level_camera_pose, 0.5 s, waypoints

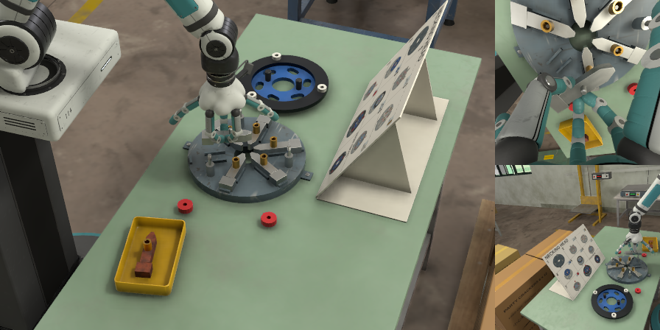R -75 1182 1372, 0 100 0, 3 0 -100, 15, tips 0 -19 148, 112 -36 129, 7 12 143, -7 12 143, -112 -36 129. Base. Camera 2108, -1 68 73, 100 2 0
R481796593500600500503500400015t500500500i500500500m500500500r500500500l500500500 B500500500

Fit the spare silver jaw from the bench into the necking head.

R474808602500600500514500401001t500524484m494484489r507485489 B499500500
